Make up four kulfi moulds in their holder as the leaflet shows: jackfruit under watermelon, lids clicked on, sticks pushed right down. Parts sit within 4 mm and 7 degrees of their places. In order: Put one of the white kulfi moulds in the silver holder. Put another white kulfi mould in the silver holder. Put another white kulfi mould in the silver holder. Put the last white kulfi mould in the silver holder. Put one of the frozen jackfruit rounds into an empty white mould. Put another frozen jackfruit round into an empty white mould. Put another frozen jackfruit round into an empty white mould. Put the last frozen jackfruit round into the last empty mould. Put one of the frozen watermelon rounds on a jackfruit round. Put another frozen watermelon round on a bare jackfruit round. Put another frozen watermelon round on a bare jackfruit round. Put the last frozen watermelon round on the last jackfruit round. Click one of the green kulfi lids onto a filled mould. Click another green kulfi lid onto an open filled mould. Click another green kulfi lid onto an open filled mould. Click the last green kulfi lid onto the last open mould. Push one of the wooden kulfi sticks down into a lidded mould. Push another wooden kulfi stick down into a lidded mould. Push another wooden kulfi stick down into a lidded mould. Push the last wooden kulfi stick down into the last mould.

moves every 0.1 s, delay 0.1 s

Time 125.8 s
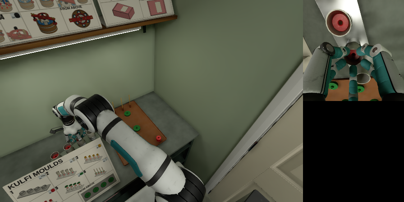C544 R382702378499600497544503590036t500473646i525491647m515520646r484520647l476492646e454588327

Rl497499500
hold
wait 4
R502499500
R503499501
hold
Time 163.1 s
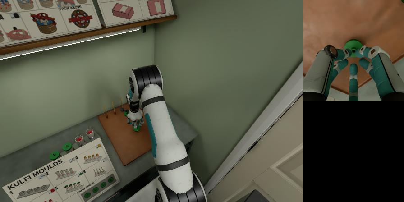C544 R471711411500600500595500532024t500480646i519494646m512516646r488516647l481494646e495572348

R501499500
R501500500
R501503500
R500508499
R500514499
R500517500
R500515501
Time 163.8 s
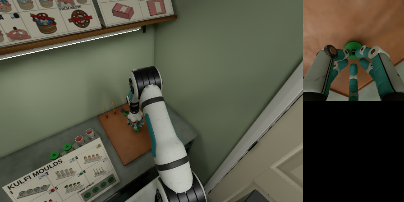C544 R471715411500600499595500532024t500480646i519494646m512516646r488516647l481494646e494574350

R500510499
R501504499
hold
hold
Rt500501500i498500500m499499500r501498500l501500500
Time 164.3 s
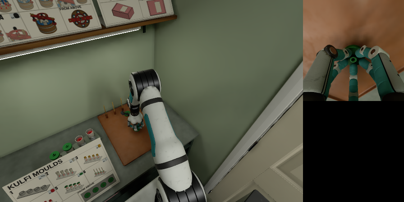C544 R471720412500600500595500532024t500480646i519494647m512516646r488516647l481494646e493578352

Rt500505500i495501500m497496500r503496500l505501500
Rr503495500
Rt500505500i495502500m497496500r503495500l505502500
Rt500505500i495502500m497496500r503495500l505502500
Rt500503500m497496500l505502500
Rt500502498i496501497m498497497r503496497l504501497
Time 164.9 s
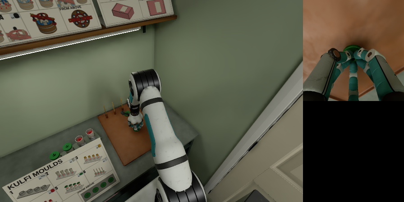C544 R471720412500600500595500532012t500486647i513496647m509511647r492511648l486496647e494578352

Rt500504497i493502495m497496496r504494495l506502495
Rr504495495
Ri494501497m497497498r503496497l505501497
Rt500503498
hold
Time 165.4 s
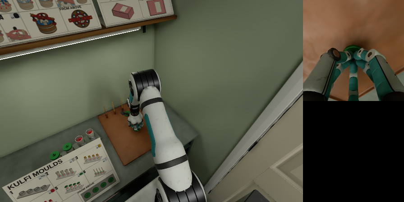C544 R471720412500600500595500532010t500486646i513496646m508511646r492510646l487496646e493578352

hold
R500492499
R500484499
R496475498
R490470495
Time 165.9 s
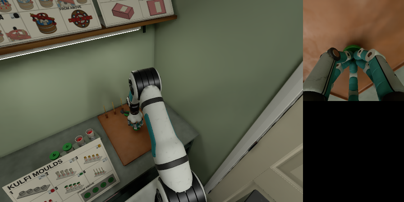C544 R471716411500600500595500532010t500486646i513496646m508511646r492510646l487496646e494576350

R478467491500499500500
R467466487500498500500
R459468484500497500500
R457472483500497500500
R454478482499497500500
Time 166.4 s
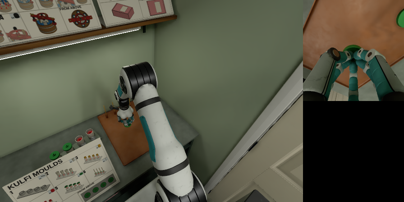C544 R455698406500600500594500535010t500486646i513496646m508510646r492510646l487496646e489565341

R452484481499497501500
R451490481500497501500
R451494481500498500500
R450497480500498500500
R450499480500497501500
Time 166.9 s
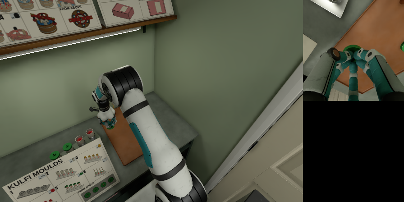C544 R428692395501600500592500539010t500486646i513496646m508510646r492510646l487496646e478565334

R451500480499497501500
R451500481499497501500t500504498i493501496m498498498
R450501481500497501500
R451501481500498501500
R453502481500498501500
